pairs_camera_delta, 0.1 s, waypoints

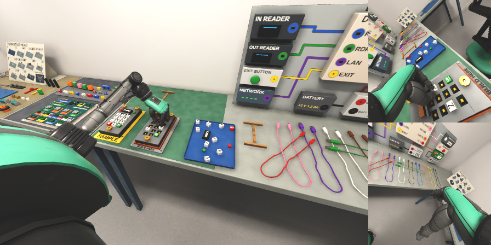R 482 149 23, 2 77 64, 79 -40 46, 96, tips 15 -12 123, 21 106 124, 4 106 125, -13 107 122, -28 104 102. L -106 9 699, 3 77 64, -95 -18 26, 0, tips 15 -31 124, 17 -49 125, 6 -44 74, -10 -40 66, -21 -39 59. Base. Camera 506, -3 -77 -64

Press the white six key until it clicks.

R: position x=+0 y=-1 z=+1 rotation rx=-0.5 ry=-0.1 rz=-0.2 | L: position x=-1 y=+2 z=+2 rotation rx=-0.1 ry=+0.4 rz=-0.5 grip=-1 thumb thumb_x=+1 thumb_y=-14 thumb_z=-3 index index_x=+1 index_y=+11 index_z=-5 middle middle_x=+0 middle_y=+0 middle_z=-3 ring ring_x=+0 ring_y=+0 ring_z=-3 little little_x=+1 little_y=+0 little_z=-3 | base forward=+0 left=+0 turn_left=+0.0
